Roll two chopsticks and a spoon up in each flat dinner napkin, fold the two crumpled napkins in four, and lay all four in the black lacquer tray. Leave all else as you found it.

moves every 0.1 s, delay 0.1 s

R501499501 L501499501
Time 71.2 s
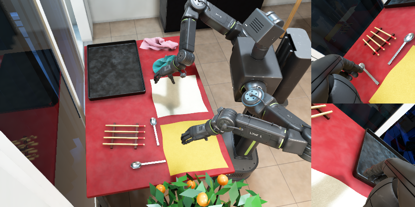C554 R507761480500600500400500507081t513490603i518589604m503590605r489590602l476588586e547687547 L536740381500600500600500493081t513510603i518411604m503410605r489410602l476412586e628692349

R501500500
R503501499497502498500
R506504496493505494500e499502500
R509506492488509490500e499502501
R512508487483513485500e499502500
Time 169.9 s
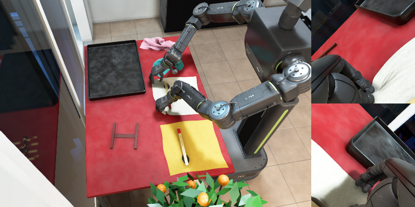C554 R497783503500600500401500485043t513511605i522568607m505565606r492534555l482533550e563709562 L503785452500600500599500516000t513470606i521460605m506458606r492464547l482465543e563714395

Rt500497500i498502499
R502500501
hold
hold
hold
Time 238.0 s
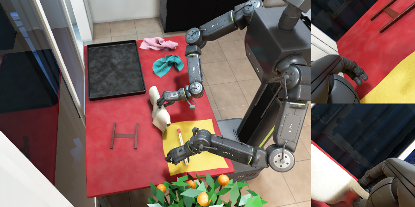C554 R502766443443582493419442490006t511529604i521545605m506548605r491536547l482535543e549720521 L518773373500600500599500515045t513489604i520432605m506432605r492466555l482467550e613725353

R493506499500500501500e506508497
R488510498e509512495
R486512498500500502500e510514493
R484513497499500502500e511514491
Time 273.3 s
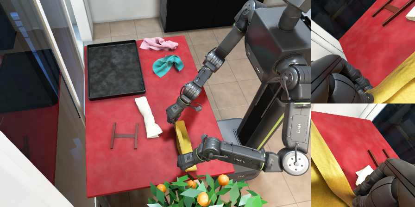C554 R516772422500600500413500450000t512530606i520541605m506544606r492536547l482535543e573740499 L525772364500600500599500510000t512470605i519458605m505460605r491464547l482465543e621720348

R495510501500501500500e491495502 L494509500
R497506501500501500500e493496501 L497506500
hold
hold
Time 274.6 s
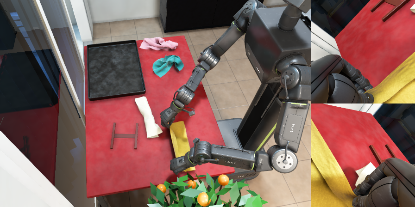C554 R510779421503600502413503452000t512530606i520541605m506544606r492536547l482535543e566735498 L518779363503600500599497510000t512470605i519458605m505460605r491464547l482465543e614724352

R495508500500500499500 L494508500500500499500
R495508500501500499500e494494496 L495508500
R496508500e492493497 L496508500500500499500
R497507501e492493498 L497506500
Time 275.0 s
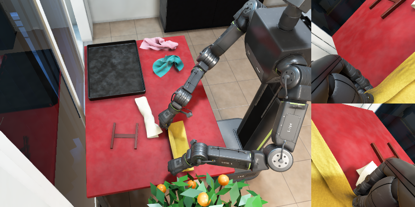C554 R508782420504600502413505452000t512530606i520541605m506544606r492536547l482535543e564733497 L516782363504600501599496510000t512470605i519458605m505460605r491464547l482465543e611725354

L498504500
hold
hold
R501500501
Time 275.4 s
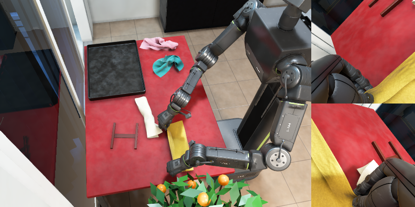C554 R507783420504600503413505452000t512530606i520541605m506544606r492536547l482535543e563732497 L516783363504600501599496510000t512470605i519458605m505460605r491464547l482465543e610725355

hold
L501499501
hold
Rt502516495
Rt501511496i500498499m499497497r500500501l500500501 Lt501492497i500502499m500501498r500500501l500500501
Rt501502498i501506501m499504499r500499505l500499502 Lt500500499i501494500m501493499r500501503l501501502
Rt501495499i501512500m499509499r500497506l501498506 Lt500505500i501486501m501488500r501502507l501502506
Rt501494499i501513500m499510500r500499506l500498504 Lt500507500i500488500m500488500r500501504l500501504
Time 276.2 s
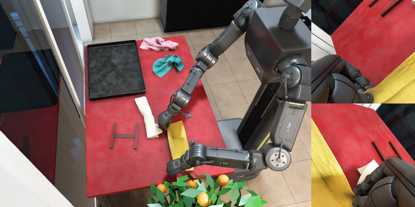C554 R507783420504600503413505452001t512531605i520543606m506546605r492535550l482535544e563732497 L516783363504600501599496510001t513469604i520455605m505456604r491465549l482465544e610725354

Ri500511500m500507500 Lt500505501i499493500
Rt500497500i499505500r500500503l500500501 Lt500502500m500497500r500500502l500500501
Ri499501500l501500502 Li500501500l500500501
Rr500500501
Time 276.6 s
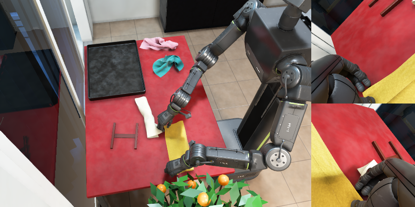C554 R507783420504600503413505452017t513525604i520554606m505554605r492533556l482533549e563732497 L516783363504600501599496510016t513475604i520446605m505446605r492466554l482466549e610725354

Rm500499500 Lr500500502l500500501
Lr500500501l501501501
Ll501501501
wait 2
R501494501499500499500t500495500i500505500m500506500 L501494501501500500500t500506500i500494500m500494500
R501488501498501499500t500489500i500511500m500512500 L502488501502500500500t500512500i500488500m500489500
R505482500495502498500t500486500i500514500m500515500 L505481504504499501500t500516500i500484500m500484500
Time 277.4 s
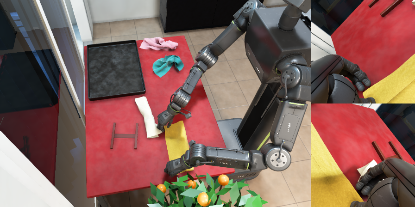C554 R508782420505600502412505452027t513520605i520559606m505559605r492534556l482533550e563732498 L516782363505600502599495510027t513480604i520441605m505441605r492466555l482467550e611725354

R510479499493505498500m500510500 L510479508506499502500t500514500i500487500m500487500
R519482496491508499500 L516482514507498504500
R526486493491512500500 L522486520507498505500t500504500
R530492491492514500500 L524492523507497504500
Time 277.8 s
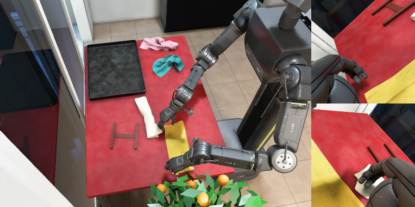C554 R513776419506600492409502459046t513510604i520569606m505569605r492534556l482533550e566735500 L520776367501600509599498512052t512493604i520428605m505428605r492466555l482467550e616723351

R530495490493515500500 L524495523507498503500
R527499490494513499500e513508495 L522499521506498502500
R523502491495512499500e506504497 L519502519506499501500
R519504493495510499500e502501498 L516504517505499501500
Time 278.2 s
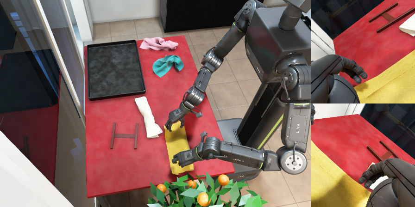C554 R522775415504599484403500474047t513510604i520569606m505569605r492534556l482533550e571739499 L528775374497599516599500515053t512494604i520428605m505428605r492466555l482467550e624724350

R516504494496509499500e502500497 L513504514504499501500
R513504495497507500500e501499497 L511504510
R510503497498505500500e499499497 L508503508502499500500
R506502499 L505502505
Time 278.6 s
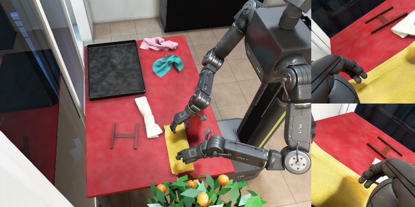C554 R527776412503598480401499484047t513510604i520569606m505569605r492534556l482533550e572739498 L531776378496598520599501516053t512494604i520428605m505428605r492466555l482467550e628724351

L502501503
hold
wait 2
R502503499t500498500i500502500m500502500 L502503502t500502500i500497500m500498500
R504507497t500493500i500507500m500507500e496497497 L504507502t500503500m500497500
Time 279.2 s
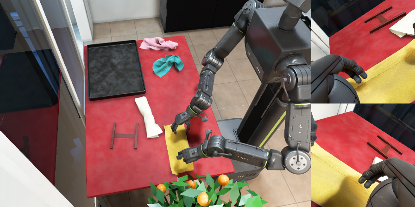C554 R527777412503598479401500484047t513510604i520569606m505569605r492534556l482533550e572739498 L532777378496598521599500516053t512494604i520428605m505428605r492466555l482467550e628725351

R504512497e495496497 L504512502
R503514499e494496499 L503515502
R502515500e495497499 L501515501
R501513501e494497500 L500513501
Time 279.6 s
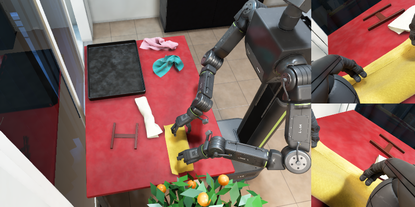C554 R528781411503598479401500484060t513503605i520576606m505576605r492534556l482533550e570738498 L533781379497598521599500516059t512496604i520426605m505425605r492466555l482467550e629726353

R500510501e494496499 L500510500
R500507501e494496500 L501507501
hold
L501501501
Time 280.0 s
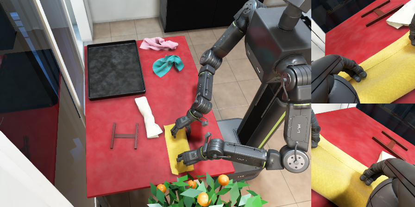C554 R528785411503598479401499484060t513503605i520576606m505576605r492534556l482533550e569737498 L533785379496598521599500516059t512497604i520425605m505425605r492466555l482467550e629727354

R501500501
hold
hold
Rt500505500i500496500m500495500 Lt500494500i500504500m500505500
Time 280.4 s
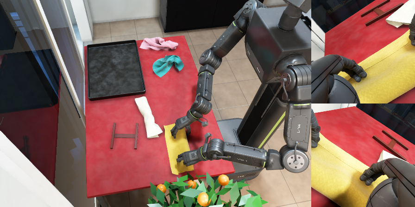C554 R528785411503598479401500484060t513503605i520576606m505576605r492534556l482533550e568737498 L533785378496598521599500516059t512497604i520425605m505425605r492466555l482467550e628728354

hold
Rt500505500m500495500 Li500504500m500505500
Rt500505500i500496500m500495500 Lt500495500i500505500m500505500
Rt500504500i500496500m500495500 Li500505500m500505500
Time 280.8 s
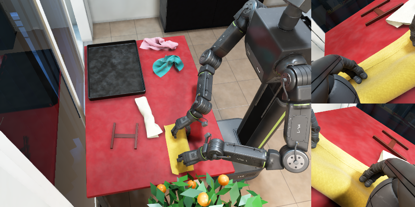C554 R528785411503598479401500484051t513508605i520572606m505571605r492534556l482533550e569737498 L532785378496598521599500516049t513491604i520430605m505430605r492466555l482467550e628728354

Rt500504500i500496500m500495500 Lt500496500i500505500m500505500
Rt500504500i500496500m500495500 Lt500496500i500505500m500505500
Rt500504500i500495500m500495500 Lt500496500i500505500m500504500
Rt500504500i500495500m500495500 Lt500496500i500505500m500504500
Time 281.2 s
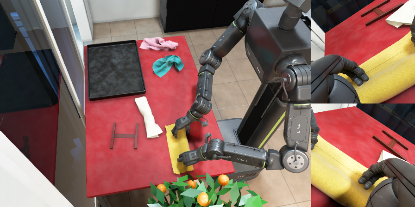C554 R528785411503598479401500484040t513513605i520567606m505564605r492534556l482533550e568737498 L532785378496598521599500516038t513487604i520436606m505436605r492466555l482467550e628728354

Rt500504500i500494500m500495500 Lt500496500i500506500m500505500
Rt500504500i500494500m500495500 Lt500495500i500506500
Rt500504500i500494500m500495500 Li500507500m500505500
Rt500505500i500494500m500494500 Lt500494500i500507500m500505500
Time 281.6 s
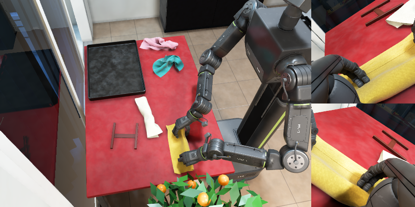C554 R528785411503598479401500484032t513516605i520559606m505560606r492534556l482533550e568737498 L532785378496598521599500516030t513484605i520442606m506440605r492466555l482467550e628727354

Rt499505500i500494500m500494500 Lt500495500i500507500m500505500
Rt499506500i500494500m500494500 Lt500495500i499507500m500505500
Rt499506499i500493499m500494499 Lt500494500i499508499m500505500
Rt500507499i500493499m500493499 Lt500493500i499509499m500506500
